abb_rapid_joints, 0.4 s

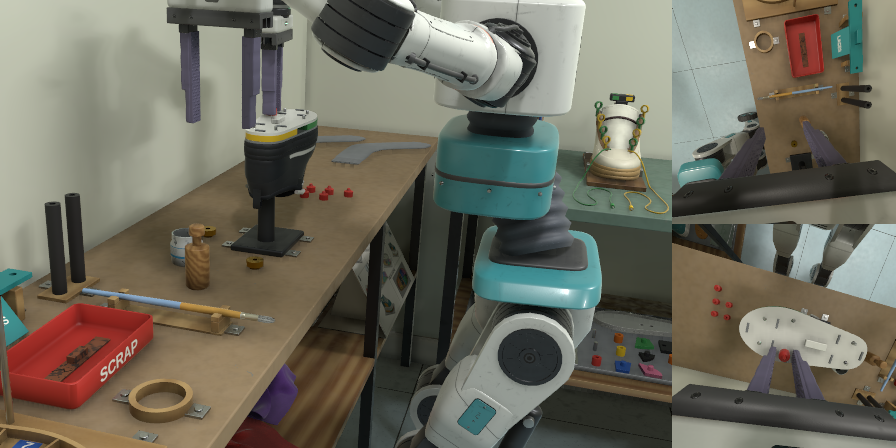R joints 104 15 -86 84 -77 99 -116, 463 -28 237, 0 0 -100, -11 99 0, 29. L joints 120 69 -93 105 108 -111 -52, 392 362 291, 0 0 -100, 100 -1 0, 70. Torso joints 347. Base. Camera -19 1282 485, 24 -91 -32, -96 -27 4
T_ROB_R: MoveAbsJ [104.0,14.6,-86.2,83.6,-77.2,98.7,-116.2], vmax, fine, tool0;
T_ROB_R: g_MoveTo 29.4;
T_ROB_L: MoveAbsJ [120.4,68.6,-93.4,104.6,107.8,-110.9,-51.7], vmax, fine, tool0;
T_ROB_L: g_MoveTo 69.8;
Set_torso [346.6];
Set_base [0.0,0.0,0.0];

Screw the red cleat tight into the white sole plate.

T_ROB_R: MoveAbsJ [103.6,14.5,-85.7,83.4,-77.6,99.0,-122.6], vmax, fine, tool0;
T_ROB_R: g_MoveTo 0.4;
